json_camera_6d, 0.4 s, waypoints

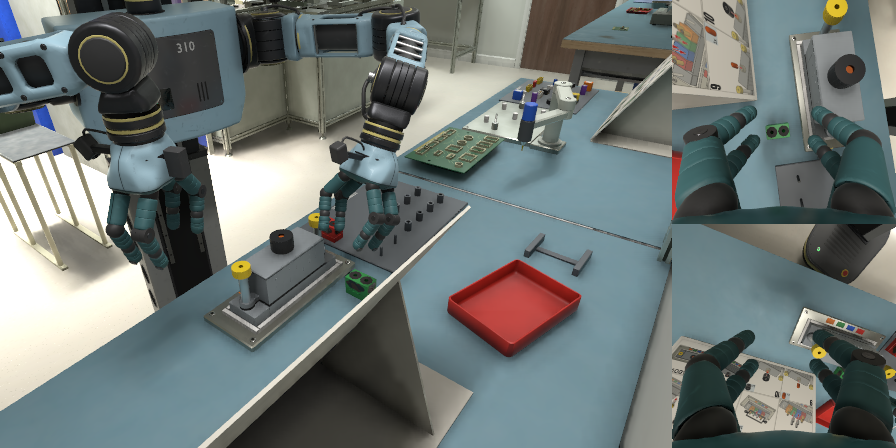R -210 17 575, 3 84 53, 32 -51 80, 60, tips 19 -38 131, 19 38 131, -19 38 131, -19 -38 131. L 21 12 698, -30 93 22, -69 -38 62, 56, tips 18 36 131, 19 -36 131, -19 -36 131, -19 36 131. Base. Camera 508, -2 -84 -53
{"right": {"position": [-0.210, 0.017, 0.575], "rotation": [-0.947, -0.145, 0.286, 0.319, -0.515, 0.796], "gripper": 0.060, "thumb": [0.019, -0.038, 0.131], "index": [0.019, 0.038, 0.131], "middle": [-0.019, 0.038, 0.131], "ring": [-0.019, -0.038, 0.131]}, "left": {"position": [0.021, 0.012, 0.698], "rotation": [-0.655, -0.032, -0.755, -0.692, -0.376, 0.616], "gripper": 0.056, "thumb": [0.018, 0.036, 0.131], "index": [0.019, -0.036, 0.131], "middle": [-0.019, -0.036, 0.131], "ring": [-0.019, 0.036, 0.131]}, "base": [0.000, 0.000, 0.000]}

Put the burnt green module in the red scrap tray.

{"right": {"position": [-0.242, 0.028, 0.559], "rotation": [-0.999, 0.037, -0.010, -0.028, -0.531, 0.847], "gripper": 0.060, "thumb": [0.019, -0.038, 0.131], "index": [0.019, 0.038, 0.131], "middle": [-0.019, 0.038, 0.131], "ring": [-0.019, -0.038, 0.131]}, "left": {"position": [0.030, 0.062, 0.719], "rotation": [-0.554, -0.058, -0.830, -0.778, -0.319, 0.541], "gripper": 0.056, "thumb": [0.019, 0.036, 0.131], "index": [0.019, -0.036, 0.131], "middle": [-0.019, -0.036, 0.131], "ring": [-0.019, 0.036, 0.131]}, "base": [0.000, 0.000, 0.000]}
